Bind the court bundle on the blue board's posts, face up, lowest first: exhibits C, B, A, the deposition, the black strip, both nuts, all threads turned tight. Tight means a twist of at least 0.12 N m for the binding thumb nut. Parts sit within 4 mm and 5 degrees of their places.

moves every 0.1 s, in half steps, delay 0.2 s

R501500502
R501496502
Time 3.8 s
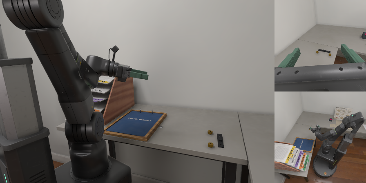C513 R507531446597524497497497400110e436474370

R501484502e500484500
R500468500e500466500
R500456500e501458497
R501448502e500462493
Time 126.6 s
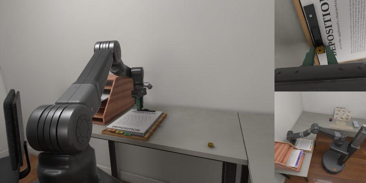C513 R498598534500600500461500408028e465504454

R499498498500388500500
R499498498500388500500
R501498497500390500500
R501498497500390500500
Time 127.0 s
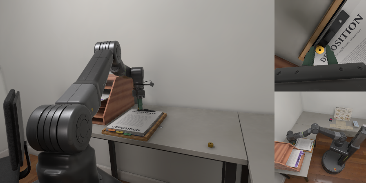C513 R498598534500600500533500406028e465504454

R501498497500398500490
R501496497500436500500
R501496497501476502500
hold
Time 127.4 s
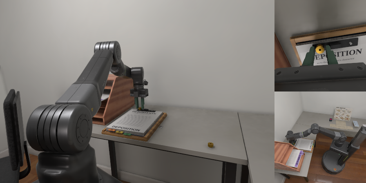C513 R498598534500600499590499457028e465504454

R501498497502500499500
hold
R499498498500500500500
R499498498500500500496
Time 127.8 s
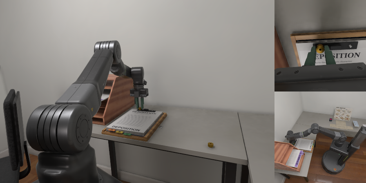C513 R498598534500600500591500459022e465504454

hold
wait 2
R501498497500544500500
R501498497500588500500
R501498497500604500500
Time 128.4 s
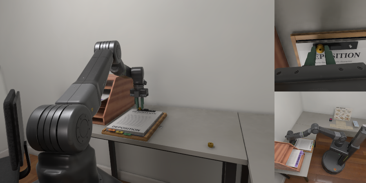C513 R498598534500600500590500456021e465504454

R501498497500606500500
R501498497500606500500
R499498496500606500500
R499498496500606500500
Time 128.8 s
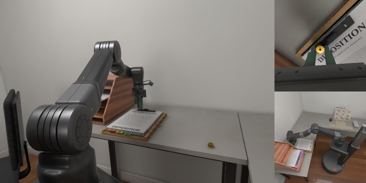C513 R498598534500600500532500405021e465504454

R499498496500606500500
R499498496500604500500
R501498494500604500500
R501498494500606500500
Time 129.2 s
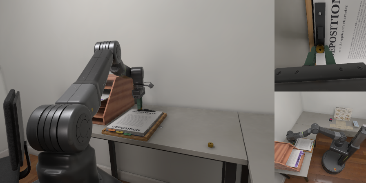C513 R498598534500600500455500411021e465504454

R501498494500606500500
R500498493500606500500
R498498494500606500500
R498498494500606500500
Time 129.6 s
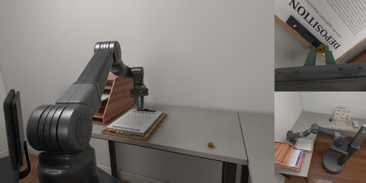C513 R498598534500600500402500480021e465504454

R500498493500606500500
R500498493500606500500
R498498494498606501500
R498498494498604501500
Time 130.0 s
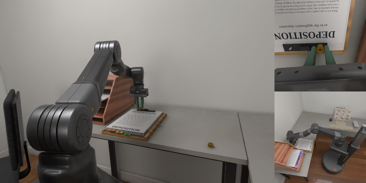C513 R498598534500600501412500548021e465504454

R498498494498604501500
R498498494500606500500
R498498494500606500500
R498498494501606502500
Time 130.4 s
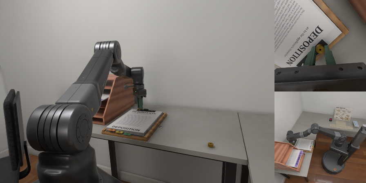C513 R498598534501600500482500598021e465504454

R497498495501606502500
R498498497501606502500
R498498497501606502500
R498498497500606500500
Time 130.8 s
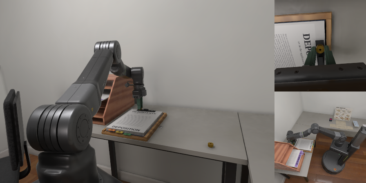C513 R498598534501600500550500587021e465504454

R498498497500598500500
R498498497500562500500
hold
hold
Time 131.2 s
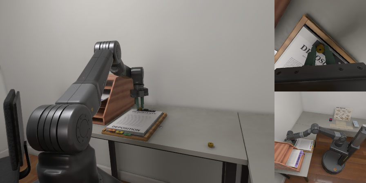C513 R498598534500600500595500531021e465504454

hold
R499498498500530500500
R499498498500554500500
R501498497501538502500
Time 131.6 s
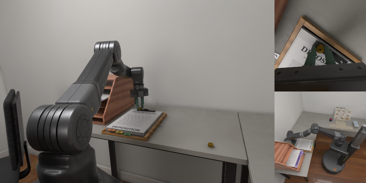C513 R498598534500600500598500519021e465504454

R501498497501514502500
hold
hold
R499498498500500500510
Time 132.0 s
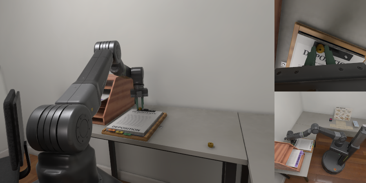C513 R498598534500600500600500502021e465504454

R499498498500500500506
hold
hold
R501498497500492500500
R501498497500454500500
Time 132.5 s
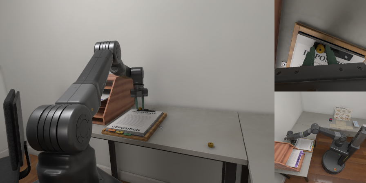C513 R498598534500600500600500502027e465504454

R501498497500412500500
R499498496500394500500
R499498496500390500500
R501496497500390500500
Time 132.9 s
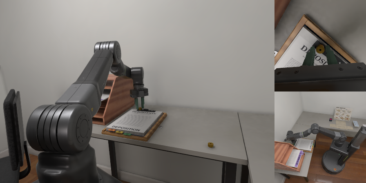C513 R498598534500600500590500545027e465504454

R502496499500390500500
R501498497500390500500
R501498497500390500500
R499498498500390500500
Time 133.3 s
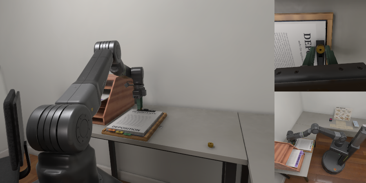C513 R498598534501600500527500596027e465504454

R499498498500390500500
R501498497498390501500
R501496497500388500500
R501498497500388500500
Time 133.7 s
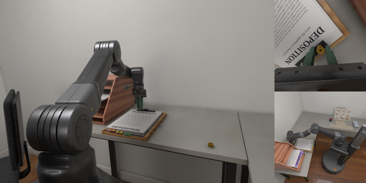C513 R498598534500600500439500579027e465504454

R498498497500390500500
R499498498500390500500
R501498497500390500500
R501498497500390500500
